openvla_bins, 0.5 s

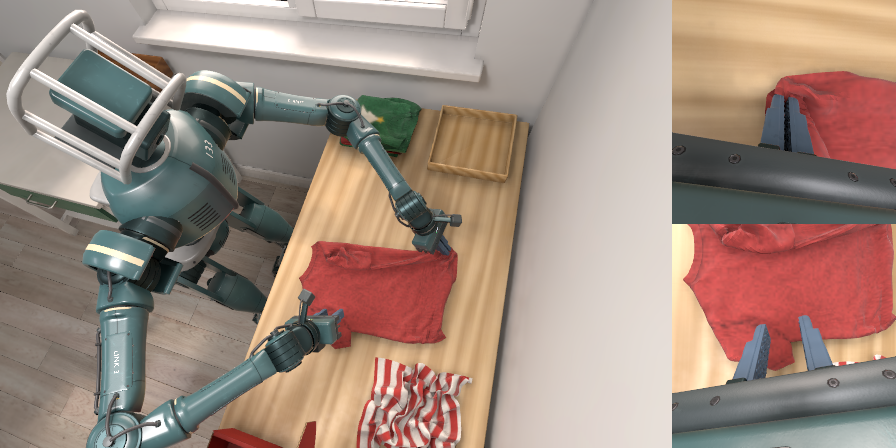R -10 214 915, 41 -12 90, 90 -10 -43, 32. L 302 70 1066, 58 54 61, -46 83 -31, 3. Base. Camera 1045, -14 -42 -89

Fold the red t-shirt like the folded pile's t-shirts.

128 128 128 128 128 128 74 126 126 116 136 130 119 6 128 128 128
